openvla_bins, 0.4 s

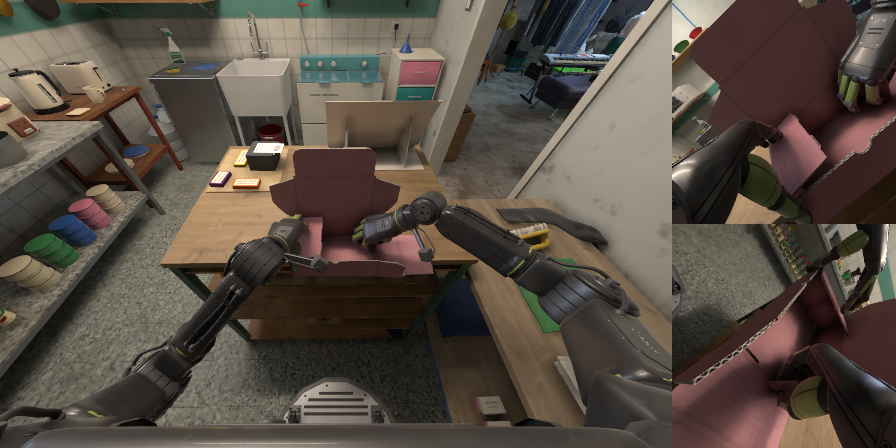R 117 60 683, 6 38 92, -100 9 3, 14, tips 13 43 122, 23 54 119, 4 91 125, -13 91 122, -27 83 109. L -96 58 597, 3 43 90, -14 90 -42, 96, tips 17 12 123, 20 -107 124, 3 -108 125, -13 -107 121, -28 -105 102. Base. Head 0 48. Camera 564, 0 -67 -74

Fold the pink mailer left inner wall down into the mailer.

128 128 128 128 128 128 0 128 128 128 128 128 128 128 128 128 128 128 128 128 128 128 122 135 124 135 144 177 255 127 128 128 129 129 128 128 128 128 128 128 128 128 128 128 128 128 128 128 128
